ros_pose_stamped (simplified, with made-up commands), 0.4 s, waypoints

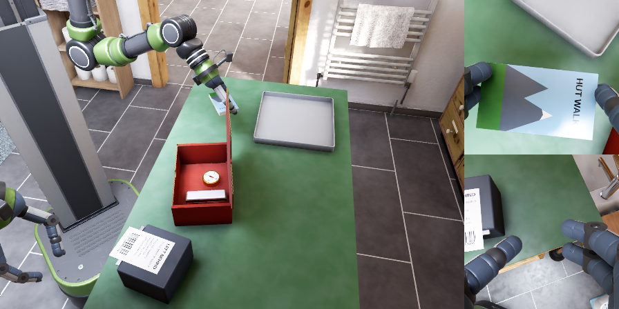R 665 -148 196, 57 22 -79, 42 -90 5, 34, tips 0 -26 145, 12 25 147, -12 25 147. L 403 435 122, 12 46 -88, 95 -30 -2, 94, tips 0 55 146, 12 -51 147, -12 -59 146. Base. Camera 1093 -84 737, -56 44 -70, 62 79 0
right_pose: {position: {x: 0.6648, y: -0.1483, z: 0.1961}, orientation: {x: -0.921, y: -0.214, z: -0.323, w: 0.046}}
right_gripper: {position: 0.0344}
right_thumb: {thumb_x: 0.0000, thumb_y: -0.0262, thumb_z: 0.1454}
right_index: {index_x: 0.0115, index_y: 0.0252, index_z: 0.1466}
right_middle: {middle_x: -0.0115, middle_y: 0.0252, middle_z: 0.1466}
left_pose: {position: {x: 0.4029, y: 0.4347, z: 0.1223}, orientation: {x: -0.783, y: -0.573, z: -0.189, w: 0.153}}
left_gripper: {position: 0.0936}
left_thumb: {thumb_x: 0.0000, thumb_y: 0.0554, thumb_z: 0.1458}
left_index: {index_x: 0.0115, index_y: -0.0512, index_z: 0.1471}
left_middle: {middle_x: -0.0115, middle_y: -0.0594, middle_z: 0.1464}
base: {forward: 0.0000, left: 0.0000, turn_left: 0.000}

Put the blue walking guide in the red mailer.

right_pose: {position: {x: 0.6648, y: -0.1483, z: 0.1960}, orientation: {x: -0.921, y: -0.214, z: -0.322, w: 0.047}}
right_gripper: {position: 0.0346}
right_thumb: {thumb_x: 0.0000, thumb_y: -0.0265, thumb_z: 0.1454}
right_index: {index_x: 0.0115, index_y: 0.0253, index_z: 0.1470}
right_middle: {middle_x: -0.0115, middle_y: 0.0253, middle_z: 0.1470}
left_pose: {position: {x: 0.4327, y: 0.3260, z: 0.1239}, orientation: {x: -0.818, y: -0.521, z: -0.198, w: 0.145}}
left_gripper: {position: 0.0789}
left_thumb: {thumb_x: 0.0000, thumb_y: 0.0368, thumb_z: 0.1459}
left_index: {index_x: 0.0115, index_y: -0.0403, index_z: 0.1472}
left_middle: {middle_x: -0.0115, middle_y: -0.0386, middle_z: 0.1473}
base: {forward: -0.0002, left: 0.0001, turn_left: 0.000}
